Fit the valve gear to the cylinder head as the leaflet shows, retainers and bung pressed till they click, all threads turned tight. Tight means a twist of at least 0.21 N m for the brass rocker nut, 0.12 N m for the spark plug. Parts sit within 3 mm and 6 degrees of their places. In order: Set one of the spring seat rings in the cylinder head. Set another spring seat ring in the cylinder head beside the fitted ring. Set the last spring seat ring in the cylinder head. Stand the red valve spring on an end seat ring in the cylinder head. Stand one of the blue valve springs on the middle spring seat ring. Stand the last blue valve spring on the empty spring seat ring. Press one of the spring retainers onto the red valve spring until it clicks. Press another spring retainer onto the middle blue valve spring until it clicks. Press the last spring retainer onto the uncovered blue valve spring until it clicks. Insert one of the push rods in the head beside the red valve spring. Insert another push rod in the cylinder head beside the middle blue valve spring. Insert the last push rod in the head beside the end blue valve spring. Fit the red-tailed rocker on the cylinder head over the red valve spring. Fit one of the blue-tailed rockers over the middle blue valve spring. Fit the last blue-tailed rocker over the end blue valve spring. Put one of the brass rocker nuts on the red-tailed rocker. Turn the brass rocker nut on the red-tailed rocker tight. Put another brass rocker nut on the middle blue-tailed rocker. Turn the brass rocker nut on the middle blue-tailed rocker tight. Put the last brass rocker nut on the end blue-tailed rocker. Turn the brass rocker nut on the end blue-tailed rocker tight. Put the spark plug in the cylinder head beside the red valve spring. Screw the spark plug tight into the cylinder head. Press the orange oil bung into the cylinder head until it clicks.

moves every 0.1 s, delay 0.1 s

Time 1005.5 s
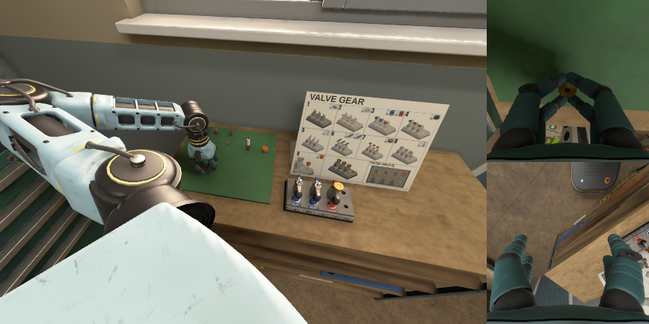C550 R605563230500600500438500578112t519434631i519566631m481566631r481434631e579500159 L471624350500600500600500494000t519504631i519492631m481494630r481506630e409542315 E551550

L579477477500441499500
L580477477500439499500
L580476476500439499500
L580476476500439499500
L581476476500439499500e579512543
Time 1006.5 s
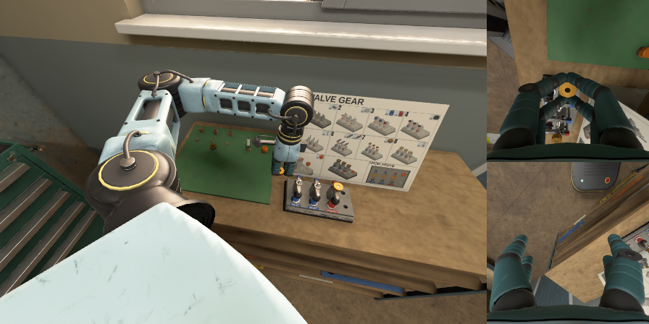C550 R605564230500600500438500578112t519434631i519566631m481566631r481434631e578500159 L533606332499600500502500600000t519504631i519492631m481494630r481506630e459554348 E551550

L569490478501447499500
L551507484500460499500
L531518490500475499500
hold
L505509499
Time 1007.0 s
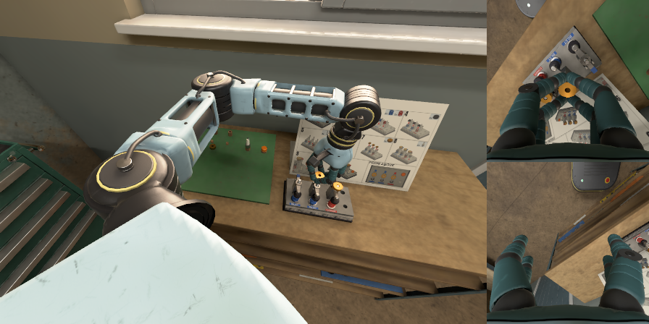C550 R604564230500600500438500578112t519434631i519566631m481566631r481434631e578500159 L558605324498600500440499580000t519504631i519492631m481494630r481506630e486555346 E551550

L500504500
hold
L499501500500500499500
hold
hold
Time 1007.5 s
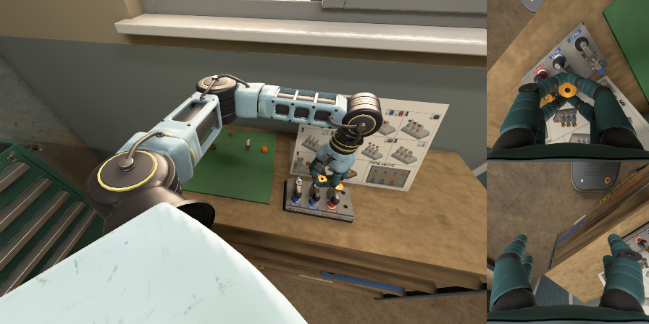C550 R604563230500600500438500578112t519434631i519566631m481566631r481434631e578500159 L559606324500600500438500578000t519504631i519492631m481494630r481506630e486556346 E551550

L499500500500492500500
L498501499500483500500
L498501499501477499500
L498501499501475499500
L498501500500482499500
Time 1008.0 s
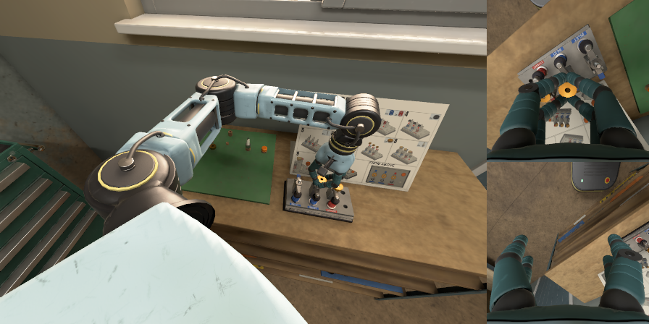C550 R604563230500600500438500578112t519434631i519566631m481566631r481434631e578500158 L559607324500600500426500567000t519504631i519492631m481494630r481506630e486556346 E551550

L498502499500489500500
L499503499
L499504499
L499505500
L499506500
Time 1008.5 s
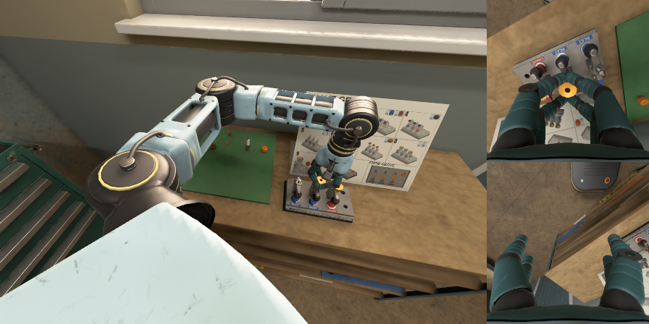C550 R604563230500600500438500578112t519434631i519566631m481566631r481434631e578500159 L559608324500600500417500556000t519504631i519492631m481494630r481506630e486557346 E551550

L499506500
L499505500
hold
hold
L499500499
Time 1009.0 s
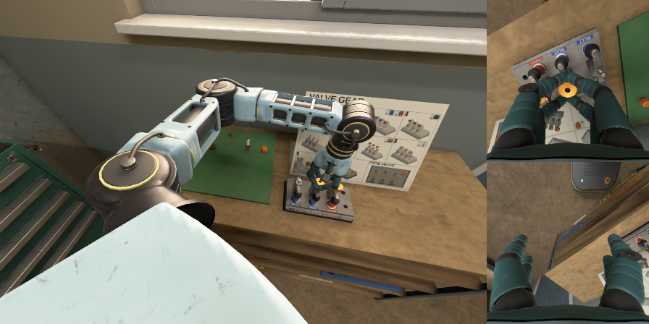C550 R604563230500600500438500578112t519434631i519566631m481566631r481434631e578500158 L559610324500600500418500557000t519504631i519492631m481494630r481506630e485557346 E551550

hold
hold
hold
hold
L498499500
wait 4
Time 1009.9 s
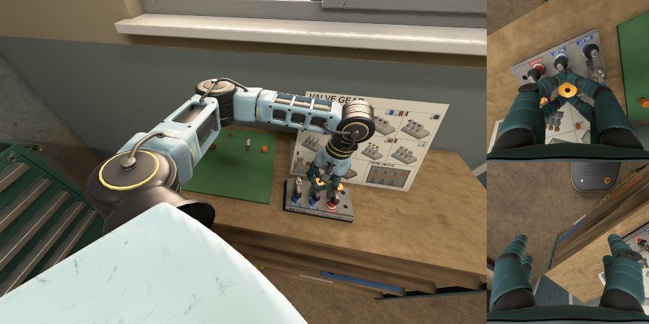C550 R604563230500600500438500578112t519434631i519566631m481566631r481434631e578500158 L559610324500600500418500557000t519504631i519492631m481494630r481506630e485558346 E551550

L499502499
L499504499500505500500
L499504500500524500500e501498500
L499502500500546500500e501497500
L498500499500563500500i500510496r500492497
L498500499500572500500t499495498i500509496m500506497r500493497
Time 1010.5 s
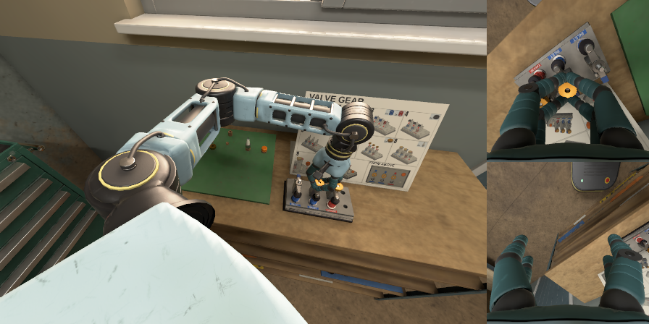C550 R604564230500600500438500578112t519434631i519566631m481566631r481434631e578500158 L559611324500600500444500583000t519504630i519492631m481494630r481507630e485557346 E551550

L498500499500575500500i500510496m500508497r500492497
L498500499500576500500t499494497i500511495m500509496r500491496
L498500500500576500500
L498500500500577500500
L498500500500577500500
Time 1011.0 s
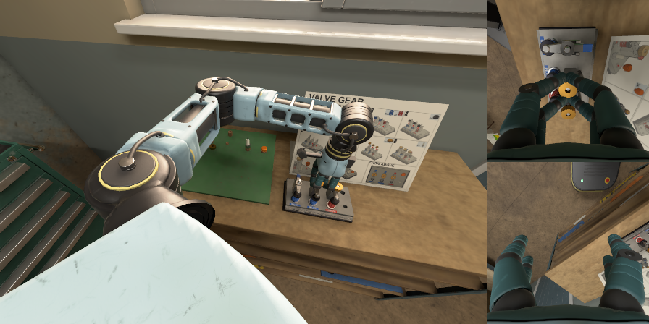C550 R604564230500600500438500578112t519434631i519566631m481566631r481434631e578500158 L559612324500600500533500595000t519504630i519492631m481495630r481507630e485557346 E551550

L498500500500577500500e502495500
L498500500500577500500
L498500500500576500500
L498500500500576500500
L498500500500576500500
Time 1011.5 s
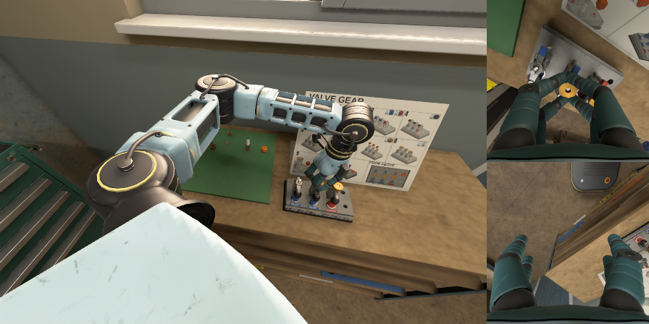C550 R604563230500600500438500578112t519434631i519566631m481566631r481434631e578500159 L559611324500600500600500509000t519504630i519492631m481495630r481507630e485555346 E551550

L498500500500577500500
L498500500500577500500
L498500500500577500500
L498500500500577500500
L498500500500577500500
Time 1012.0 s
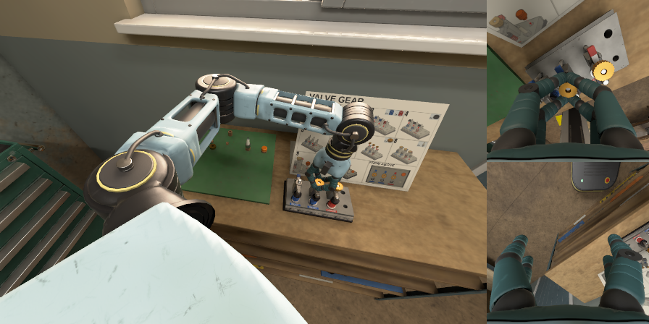C550 R604563230500600500438500578112t519434631i519566631m481566631r481434631e578500159 L559611324500600500558500418000t519504630i519492631m481495630r481507630e485555346 E551550

L498500500500577500500e501496500
L498500500500576500500
L498500500500576500500
L498500500500576500500
L498500500500577500500
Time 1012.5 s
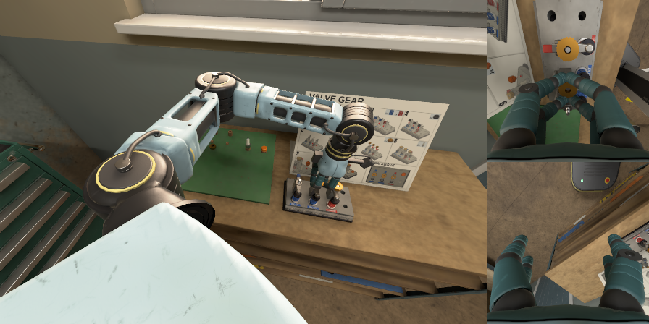C550 R604563230500600500438500578112t519434631i519566631m481566631r481434631e578500159 L559611324500600501469501405000t519504630i519492631m481495630r481507630e485554346 E551550

L498500500500577500500
L498500500500577501500
L498500500500577501500
L498500500500573501500
L498500500500553500500
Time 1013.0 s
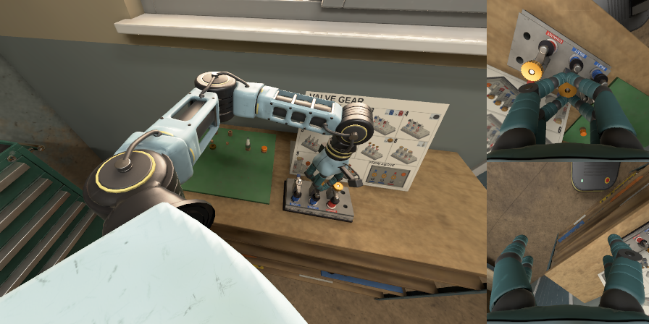C550 R604563230500600500438500578112t519434631i519566631m481566631r481434631e578500159 L559612324500600500401500489000t519503630i519492631m481495630r481507630e485554347 E551550

L499500500500531500500
hold
hold
hold
hold
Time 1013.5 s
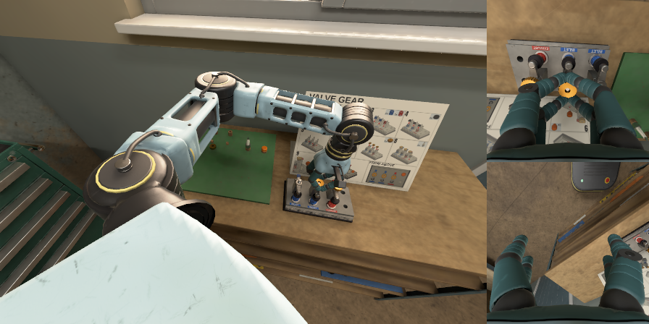C550 R604563230500600500438500578112t519434631i519566631m481566631r481434631e578500159 L559612324500600500401500516000t519503630i519492631m481495630r481507630e485554346 E551550

Lm500508496
L498500500500496500500t499498499i500507497m500504498r500495498
L498500500500476500500t499506500i500499499m500496500r500503500e501496500
L498500500500454500500t499511501i500493500m500491501r500508501
L499500500500436500500t499512501i500492500m500490501r500509501
L499500500500428500500t500510501i500492501m500491501r500509501
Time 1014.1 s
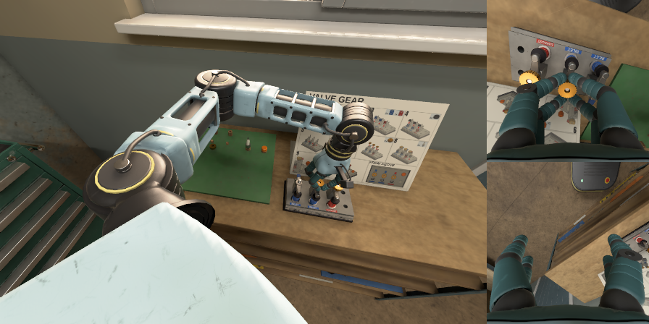C550 R604563230500600500438500578112t519434631i519566631m481566631r481434631e578500159 L559612324500600500402500478009t518512631i519487631m481488631r481512631e486553347 E551550

L499500500500425499500t500504500r500504500
L499500499500424500500i500499500m500499500
L499500499500424500500t500499500
L499499499500424500500t500499500i500501500
L499499499501424500500
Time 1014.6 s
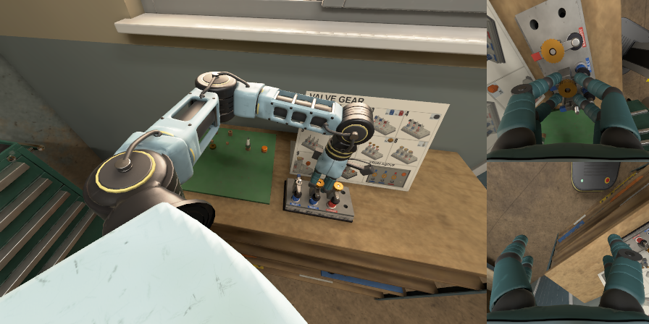C550 R604563230500600500438500578112t519434631i519566631m481566631r481434631e578500159 L559612324499600500468500405016t518516631i519484631m481484631r481516631e486554346 E551550

L499499500501423500500
L499500500500423500500e500500500
L499500500500423500500
L499500500500424500500
L499499499501424500500
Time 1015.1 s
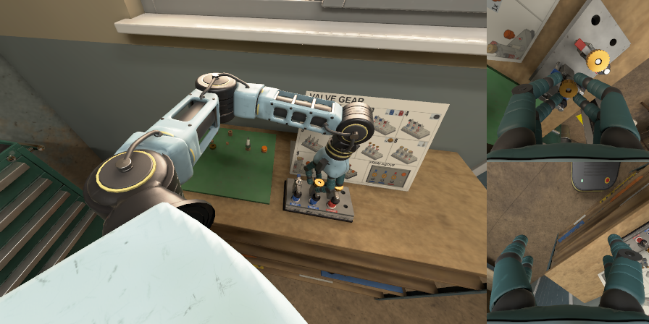C550 R604563230500600500438500578112t519434631i519566631m481566631r481434631e578500159 L559612324499600500558500418015t518516631i519484631m481484631r481516631e486554346 E551550

L499499499501424500500
L499500499501423500500
L499500500500423500500
L499499500500423500500
L499499500500424500500e500500500
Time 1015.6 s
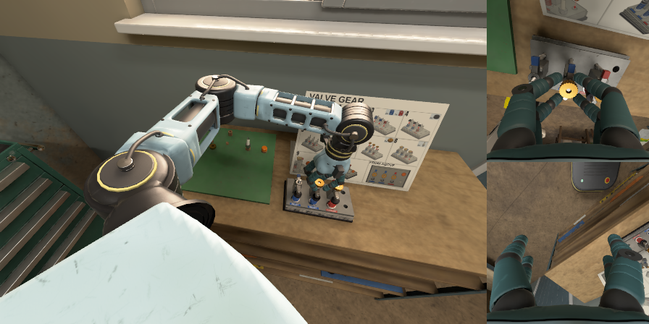C550 R604563230500600500438500578112t519434631i519566631m481566631r481434631e578500159 L559612324500600499598500519015t518516631i519484631m481484631r481516631e485556346 E551550

L499500499500424500500
L499500499500424500500
L499500499500423500500
L499499500500423500500
L499499500500423500500
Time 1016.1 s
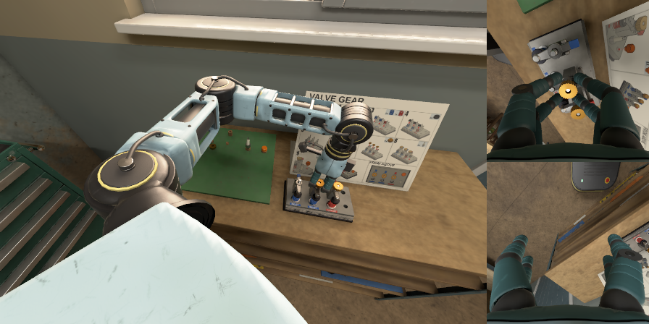C550 R604563230500600500438500578112t519434631i519566631m481566631r481434631e578500159 L559612324500600500543500590015t518516631i519484631m481484631r481516631e485556346 E551550

L499499500500424500500
L499499499500424500500e500500500
L499500499500424500500
L499500499500427500500
L499500500500446500500
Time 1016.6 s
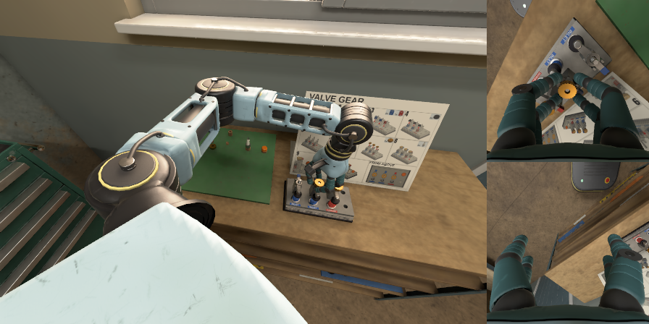C550 R604563230500600500438500578112t519434631i519566631m481566631r481434631e578500159 L559612324500600500436500577015t518516631i519484631m481484631r481516631e485557346 E551550

hold
L499499500500487500500
hold
hold
hold
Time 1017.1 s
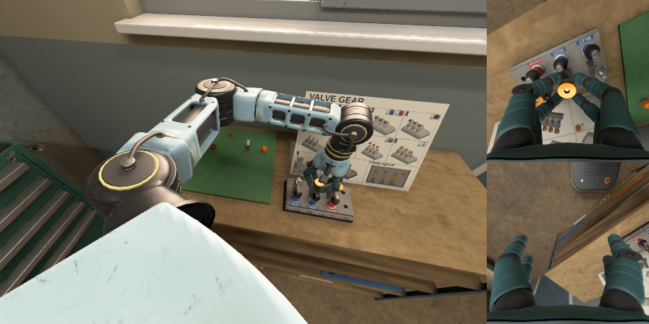C550 R604563230500600500438500578112t519434631i519566631m481566631r481434631e578500159 L559612324500600500418500557015t518516631i519484631m481484631r481516631e485557346 E551550

Lt500495500i500505500m500505500r500496500
hold
L499500499500501500500t500495500i500505500m500505500r500496500
Lt500495500i500505500m500505500r500496500
Lt500495500i500505500m500505500r500496500
L499500500500505500500t500495500i500505500m500506500r500496500
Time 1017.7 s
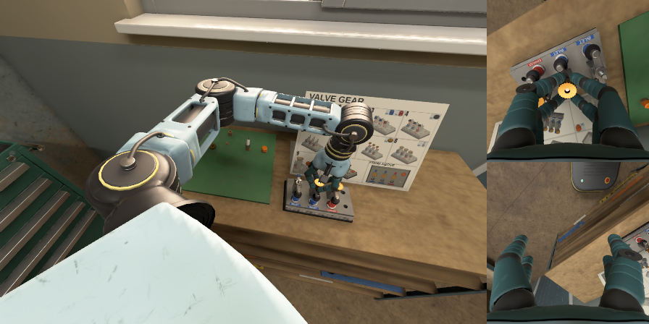C550 R604563230500600500438500578112t519434631i519566631m481566631r481434631e578500159 L559612324500600500418500557003t518509631i519490631m481489631r481511631e485557346 E551550

L499500500500526500500t500495500i500506500m500506500r500496501
L499500500500549500500t500498499i500504498m500504498r500497499
L499500500500568500500t500494497i500510495m500511495r500491496
L498500500500577500500t500491496i500515493m500514493r500487494
L498499500500581500500i500514494
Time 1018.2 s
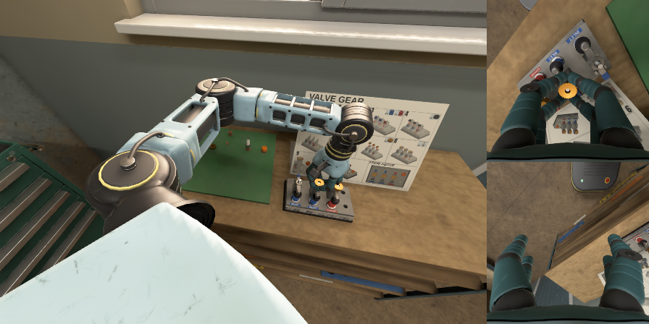C550 R604563230500600500438500578112t519434631i519566631m481566631r481434631e578500159 L559612324500600500457500590000t519506631i519493631m481493631r481508631e485557346 E551550

L498499500500582500500e501496500
L498499500500582500500
L498499500500582499500
L498499500500582499500
L498499500500583500500
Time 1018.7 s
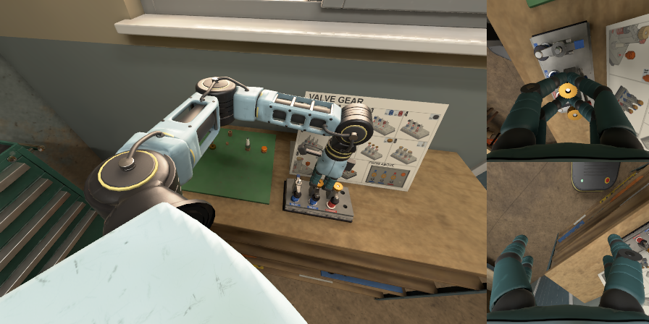C550 R604564230500600500438500578112t519434631i519566631m481566631r481434631e578500159 L559612324500600500562500579000t519505631i519493631m481494631r481507630e485556346 E551550

L498499500500583500500
L498499500500583500500
L499499500500582500500e502495500
L499499500500582500500
L499499500500582500500
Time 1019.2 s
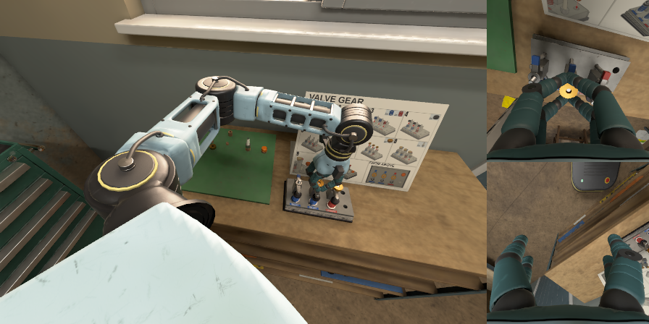C550 R604564230500600500438500578112t519434631i519566631m481566631r481434631e578500158 L559612324499600500598501479000t520502630i519496631m481495631r481507630e486555346 E551550

L499499499500583500500
L499499499500583499500
L499499499500583500500
L499499499500582500500
L498499499500582500500
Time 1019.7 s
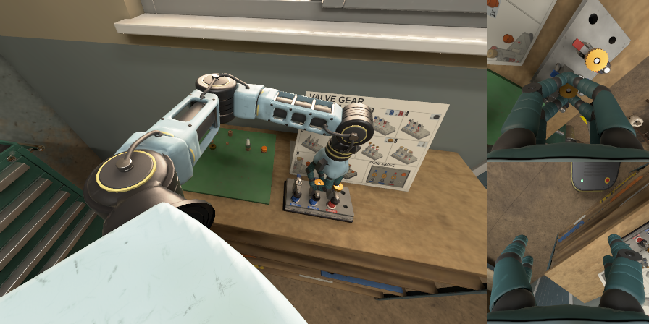C550 R604563230500600500438500578112t519434631i519566631m481566631r481434631e578500158 L559612324500600500534500406000t520502630i519496631m481495631r481507630e485555346 E551550

L498499499499582500500
L498499499499583500500e501496500
L498499499500583500500
L498499499500583500500
L498499499500582500500
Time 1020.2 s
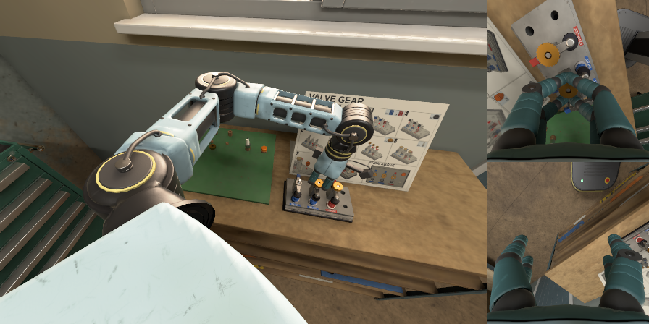C550 R604563230500600500438500578112t519434631i519566631m481566631r481434631e578500158 L559612324500600500422500437000t520502630i519495631m481495631r481507630e485554346 E551550

L498499499500578500500
L498499500500557500500
L498499500500534500500
hold
hold
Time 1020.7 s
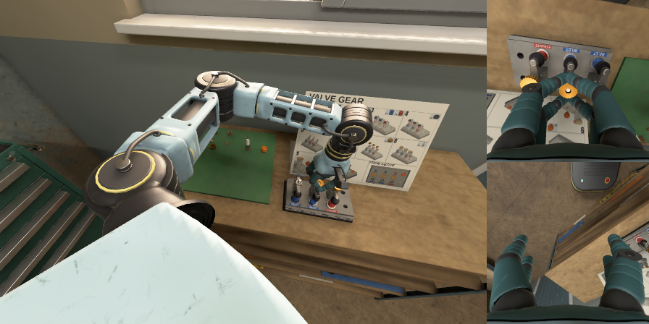C550 R604563230500600500438500578112t519434631i519566631m481566631r481434631e578500158 L559612324500600500401500514000t520502630i519495631m481495631r481507630e485554346 E551550

hold
hold
L498499500500499500500m500511495
L498499500500495500500t499500499i500506496m500506497r500494497
L498499500500476500500t499508500i500497499m500497499r500502499
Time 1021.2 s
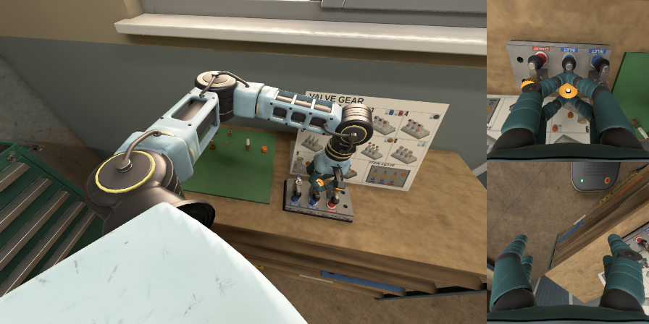C550 R604563230500600500438500578112t519434631i519566631m481566631r481434631e578500158 L559612324500600500401500516000t520502630i519495631m481494631r481507630e485554346 E551550

L498499500500453500500t499513501i500490500m500491500r500508500
L498499500500436500500t499513502i500488501m500490500r500510501
L498499500500427500500t499511501i500488501m500491500r500510501e500500500
L499500500500424500500t500505501i500492501r500505501
L499500500500424500500t500501500i500498500m500499500r500501500
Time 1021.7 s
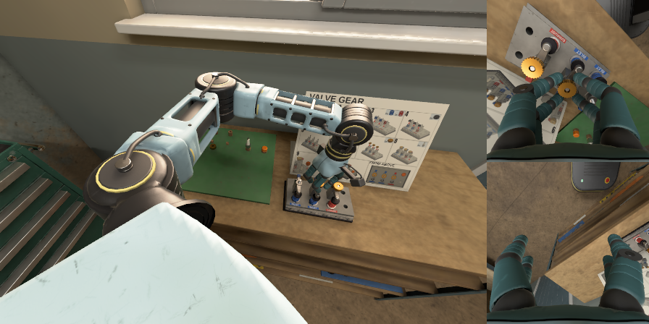C550 R604563230500600500438500578112t519434631i519566631m481566631r481434631e578500159 L559612324500600500419500442018t518517631i519483631m481484631r481516631e486554346 E551550

L499500499500424500500i500501500
L499499499500424500500t500498500r500499500
L499499499500423500500t500499500e500500500
L499499500500423500500
L499500500500423500500
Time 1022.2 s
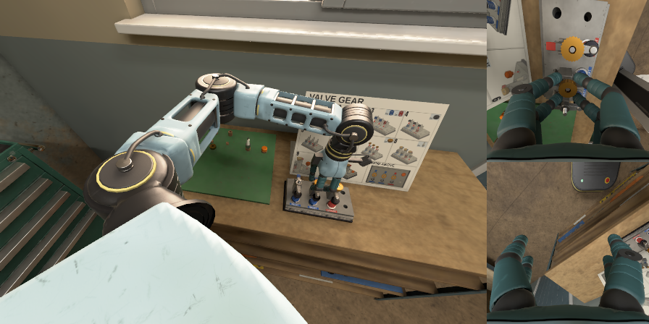C550 R604563230500600500438500578112t519434631i519566631m481566631r481434631e578500159 L559612324499600500509500400015t519516631i519484631m481484631r481516631e486555346 E551550

L499500500501424500500
L499500499501424500500
L499499499501424500500
L499499499500423500500
L499499500500423500500e500500500
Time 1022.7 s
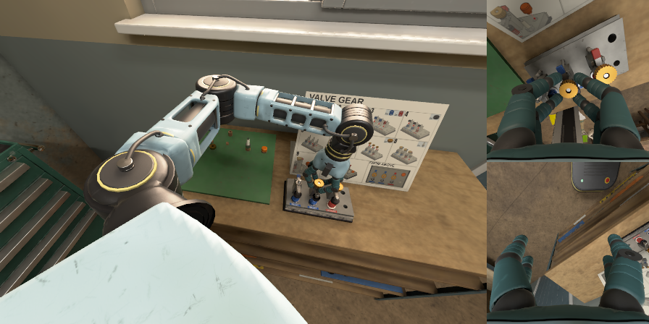C550 R604564230500600500438500578112t519434631i519566631m481566631r481434631e578500159 L559612324499600500586500448015t519516631i519484631m481484631r481516631e486555346 E551550

L499500500500423500500
L499500500500424500500
L499499499500424500500
L499499499500424500500
L499500499500423500500
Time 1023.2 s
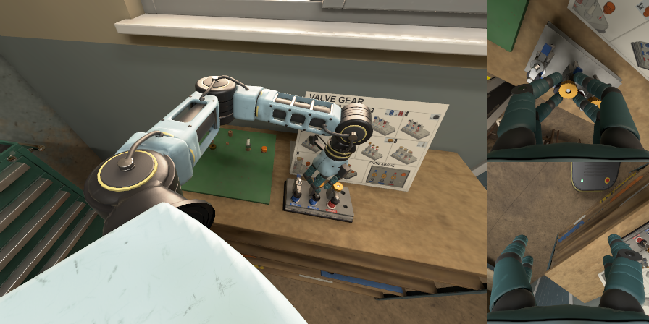C550 R604564230500600500438500578112t519434631i519566631m481566631r481434631e578500159 L559612324500600499588500548015t519516631i519484631m481484631r481516631e485556346 E551550

L499500500500423500500
L499500500500423500500e500501500
L499499500500424500500
L499499500500424500500
L499499499500424500500
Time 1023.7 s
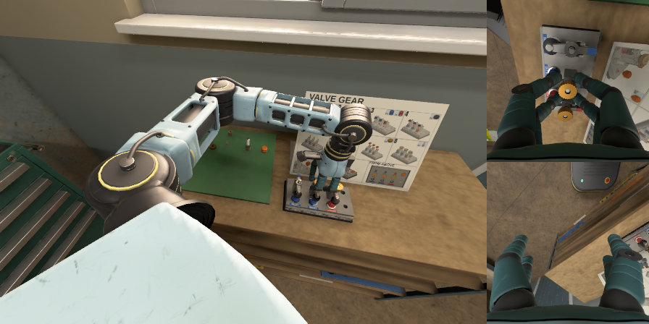C550 R604563230500600500438500578112t519434631i519566631m481566631r481434631e578500158 L559612324500600500492500600015t519516631i519484631m481484631r481516631e485557346 E551550

L499499499500423500500
L499500499500427500500
L499500500500446500500
hold
L499499500500487500500
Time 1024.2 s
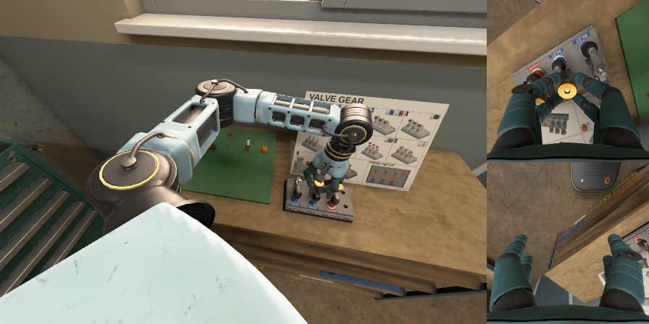C550 R604563230500600500438500578112t519434631i519566631m481566631r481434631e578500159 L559612324500600500420500560015t519516631i519484631m481484631r481516631e485558346 E551550

hold
hold
hold
Lt500495500i500505500m500504500r500495500
hold
L499500499500501500500t500495500i500505500m500504500
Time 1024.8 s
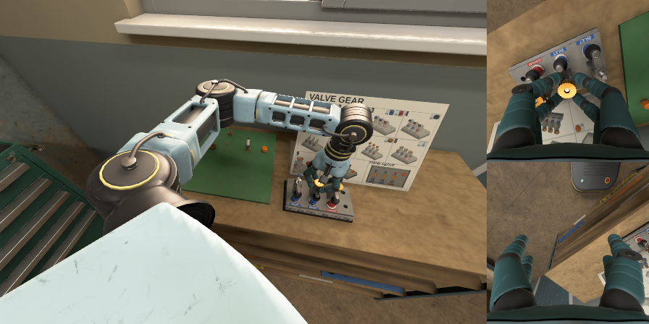C550 R604563230500600500438500578112t519434631i519566631m481566631r481434631e578500159 L559612324500600500418500557014t519515631i519485631m481485631r481515631e485558346 E551550

Lt500495500i500505500m500504500r500495500
Lt500495500i500505500m500504500r500495500
L499499500500505500500t500495500i500505500m500504500r500495500
L499499500500526500500t500499500i500505500m500499500r500495500e502495500
L499499500500550500500t500498498i500504498m500503498r500497498
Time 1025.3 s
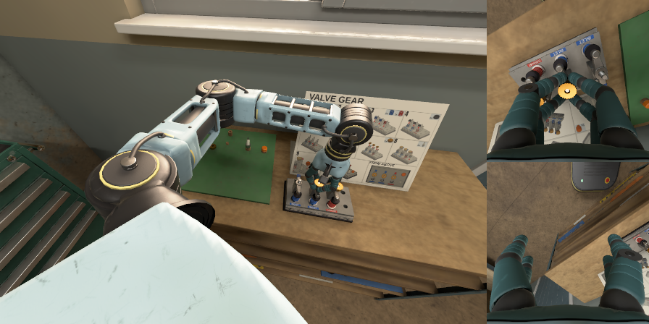C550 R604563230500600500438500578112t519434631i519566631m481566631r481434631e578500158 L559612324500600500420500560000t519507632i519492632m481489631r481508631e485558346 E551550

L499500500500568500500t500495497i500508496m500508497r500492496
L499500499500577500500t500492496i500512494m500512495r500489494
L499500499500580500500
L499499499500582500500
L498499499500582500500
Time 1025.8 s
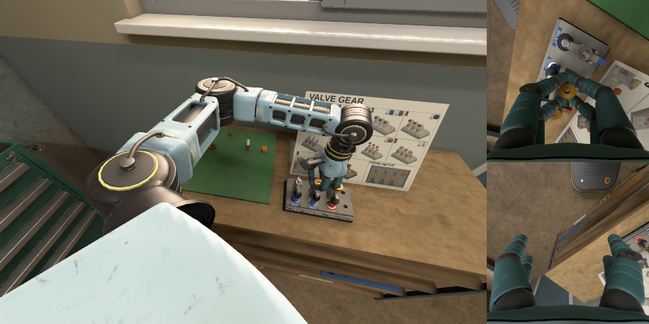C550 R604563230500600500438500578112t519434631i519566631m481566631r481434631e578500158 L559612324500600500499500600000t519505630i519493631m481493630r481507631e485557346 E551550

L498499499500583500500
L498499500500583500500
L498499500500583500500e502494500
L498499500500582500500
L498499500500582500500
